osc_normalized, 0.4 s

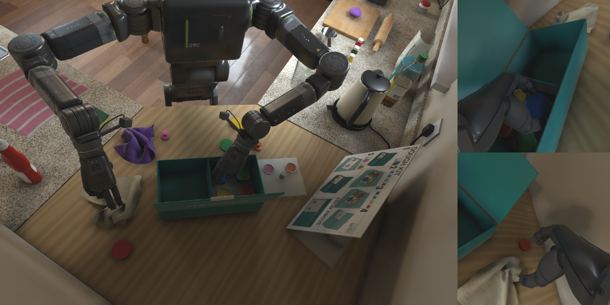R 533 -345 182, 1 1 -100, 98 18 1, 74, tips 15 2 125, 24 91 126, 6 91 125, -10 40 66, -21 39 60. L 474 -6 74, -6 -6 -100, -70 71 0, 51, tips 15 -11 124, 24 -77 125, 6 -78 126, -10 -43 56, -22 -42 51. Base. Camera 926 -199 988, -49 22 -85, 22 97 12

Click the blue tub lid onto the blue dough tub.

[0.000, 0.000, 0.000, 0.000, 0.000, 0.000, -0.55, 0.000, 0.000, 0.000, 0.000, 0.000, 0.000, 0.000, 0.000, 0.000, 0.000, 0.000, 0.000, 0.000, 0.000, 0.000, -0.005, 0.002, -0.042, 0.000, 0.000, 0.000, 0.24, 0.000, 0.000, 0.000, 0.000, 0.000, 0.000, 0.000, 0.000, 0.000, 0.000, 0.000, 0.000, 0.000, 0.000, 0.000, 0.000, 0.000, 0.000]
